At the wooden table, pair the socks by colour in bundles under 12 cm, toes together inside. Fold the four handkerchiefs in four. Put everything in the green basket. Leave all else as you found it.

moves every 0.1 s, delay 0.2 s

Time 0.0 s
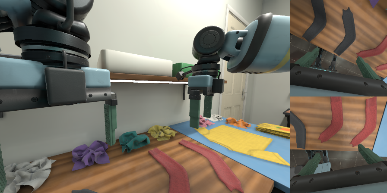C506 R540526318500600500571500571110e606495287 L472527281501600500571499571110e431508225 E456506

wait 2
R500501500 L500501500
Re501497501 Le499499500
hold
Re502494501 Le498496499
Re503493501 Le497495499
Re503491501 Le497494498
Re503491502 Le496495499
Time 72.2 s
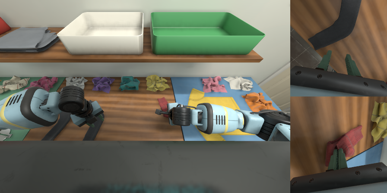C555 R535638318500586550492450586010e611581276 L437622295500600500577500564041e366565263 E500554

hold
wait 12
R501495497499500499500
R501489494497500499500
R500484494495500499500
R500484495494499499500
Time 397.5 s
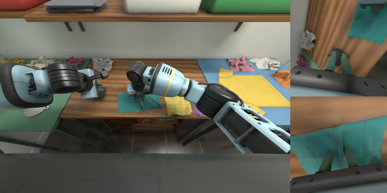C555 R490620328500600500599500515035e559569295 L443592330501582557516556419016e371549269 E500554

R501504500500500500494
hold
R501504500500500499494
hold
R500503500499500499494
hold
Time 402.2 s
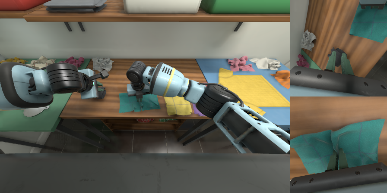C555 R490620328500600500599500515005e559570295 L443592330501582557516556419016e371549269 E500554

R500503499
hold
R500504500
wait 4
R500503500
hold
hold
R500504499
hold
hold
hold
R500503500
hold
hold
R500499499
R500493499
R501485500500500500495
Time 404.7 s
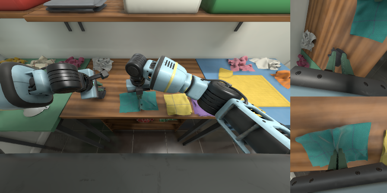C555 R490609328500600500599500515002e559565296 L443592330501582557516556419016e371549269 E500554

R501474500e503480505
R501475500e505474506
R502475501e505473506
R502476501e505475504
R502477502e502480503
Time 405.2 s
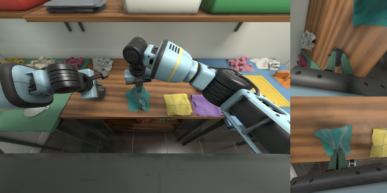C555 R491595328501600500599499516002e561554299 L443592330501582557516556419016e371549269 E500554

R501481502e500487501
R501485501e500489501
R500489501e500489501
R500496500e502494500
hold
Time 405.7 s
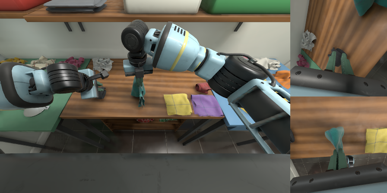C555 R492585329501600499599499516002e561545300 L443592330501582557516556419016e371549269 E500554

hold
hold
hold
hold
hold
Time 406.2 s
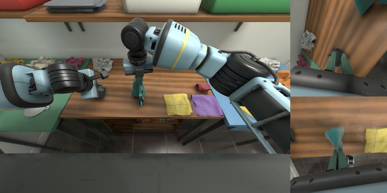C555 R492585329501600499599499516002e561545300 L443592330501582557516556419016e371549269 E500554

hold
hold
hold
hold
R503499502501498500500
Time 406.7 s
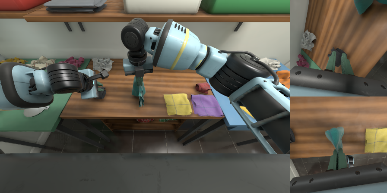C555 R492585329501600499599499516002e561545300 L443592330501582557516556419016e371549269 E500554

R507498504503495500500
R511496507505491500500
R513496509505489500500
R515496510505488499500
R516496511506487498500
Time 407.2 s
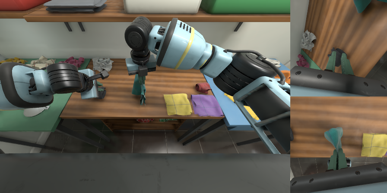C555 R496584332500600506596498527002e566544300 L443592330501582557516556419016e371549269 E500554

R517496511507486498500
R517496512507486498500
R517497512507487498500
R518498512506487498500
R518498512506487498500
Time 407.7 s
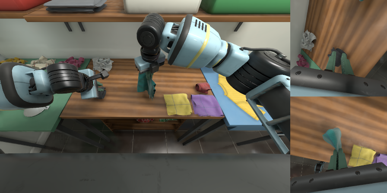C555 R505582338501598518586490550002e575542299 L443592330501582557516556419016e371549269 E500554

R518498513507488498500
R518499513507488497500
R519500514507487496500
R520500514507487496500
R521500514507488496500
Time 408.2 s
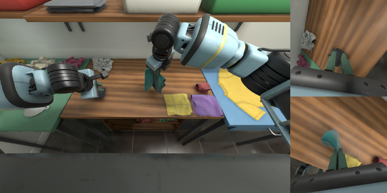C555 R515581345500595531571478567002e585542297 L443592330501582557516556419016e371549269 E500554

R521499514507488495500e518495494
R522499514508488494500
R521500514508488494500
R521501515508488494500
R521501516508489494500
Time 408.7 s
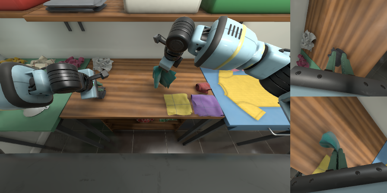C555 R527581353500590544551462577002e595540293 L443592330501582557516556419016e371549269 E500554

R520500516508490494500
R518500516508490494500
R518500517507491494500
R518500518507492494500
R516500519508493494500
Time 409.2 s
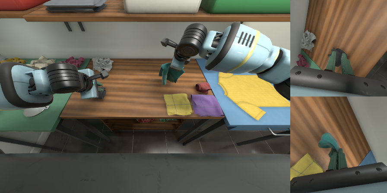C555 R538581362500582557530446579002e603541289 L443592330501582557516556419016e371549269 E500554

R515500522508493494500
R515500525508493494500e503499498
R516501527509493494500
R516501528509494494500
R514503525508495494500
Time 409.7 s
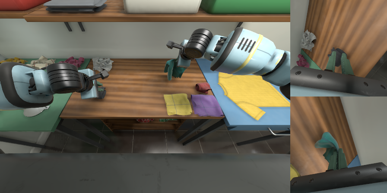C555 R546582375500572569512432572002e605542288 L443592330501582557516556419016e371549269 E500554

R510502522507495495500
R507503516505496497500
R505505509503498498500
R503510499500499499500
R501516490
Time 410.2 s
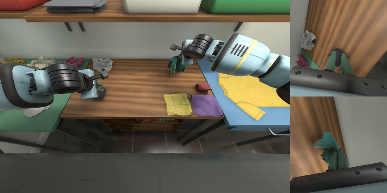C555 R552584385500565576501424565002e605544288 L443592330501582557516556419016e371549269 E500554

R500519484498500500500
R499520482497500500500
R499518482497500500500e506503496
R500518482497500500500
R500517482497500500500
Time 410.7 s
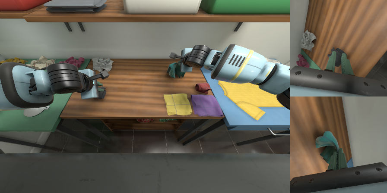C555 R552593377500568574501426568002e608548285 L443592330501582557516556419016e371549269 E500554

R500517482497500500500
R500516483498500500500
R500517482498500500500
R500517482498500500500
R500516482
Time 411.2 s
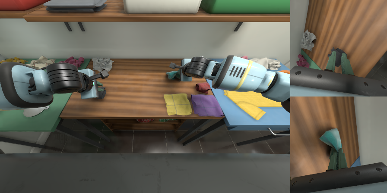C555 R552602367500571570501430571002e612551282 L443592330501582557516556419016e371549269 E500554

R500517482498500500500
R500516482
R500516481498500500500
R500515481498500500500e505503495
R500513483498500500500
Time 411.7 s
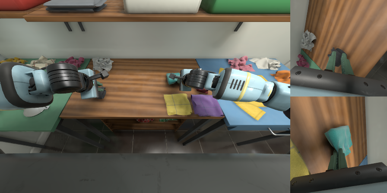C555 R552611357500573568501432573002e615555278 L443592330501582557516556419016e371549269 E500554

R500510486
R500510489
R500507494
R500504497
hold
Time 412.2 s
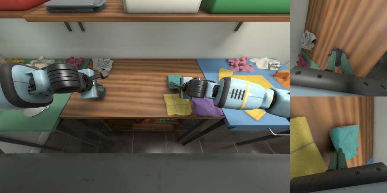C555 R552617350500574567501433574002e617557276 L443592330501582557516556419016e371549269 E500554

hold
hold
R499495501
R499489502
R500484503499499500500
R500481504
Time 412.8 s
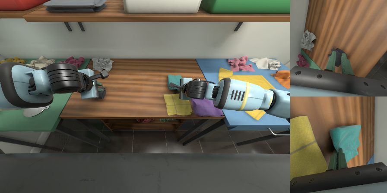C555 R552616350500574567501433574002e617556276 L443592330501582557516556419016e371549269 E500554

R500478505
R500477506500500499500
R500476508
R500477509501500500500e498487504
R500477510
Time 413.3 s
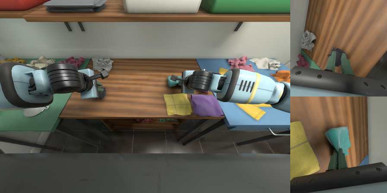C555 R552604353500575566500434575002e617551278 L443592330501582557516556419016e371549269 E500554

R500478511501500500500
R500478512502500500500
R500478512502500500500
R500477512502500500500
R500478512503500500500
